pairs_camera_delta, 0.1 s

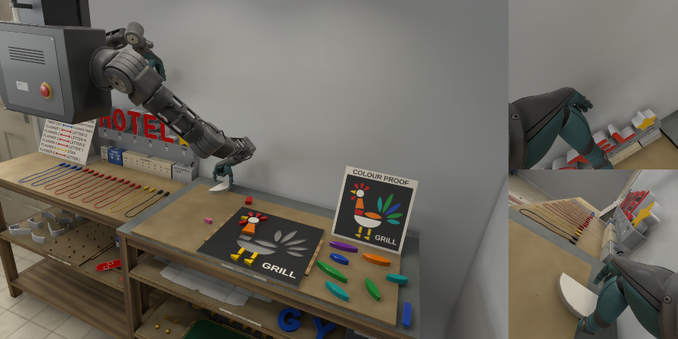R -149 58 1613, -7 92 39, -85 -26 46, 49, tips 15 3 124, 15 91 126, 7 44 74, -10 40 66. L -458 -417 1582, -7 92 38, -41 33 -85, 96, tips 15 12 123, 21 -106 124, 4 -106 125, -13 -107 122. Base. Camera 737, 7 -92 -38

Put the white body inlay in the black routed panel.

R: position x=+0 y=+1 z=-1 grip=+1 thumb thumb_x=+0 thumb_y=+0 thumb_z=+0 index index_x=+0 index_y=+0 index_z=+0 middle middle_x=+0 middle_y=+0 middle_z=+0 ring ring_x=+0 ring_y=+0 ring_z=+0 | L: position x=+0 y=+0 z=+0 | base forward=+0 left=+0 turn_left=+0.0
